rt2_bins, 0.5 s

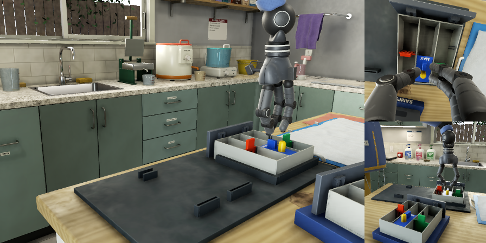R 930 -27 126, 7 1 -100, 91 40 7, 19, tips 0 -22 177, 15 19 178, -15 20 178. Camera 415 -683 333, 35 90 -25, 93 -36 2

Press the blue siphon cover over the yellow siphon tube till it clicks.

0 128 128 160 129 128 128 222 128 128 128 128 128 128 128 128 128
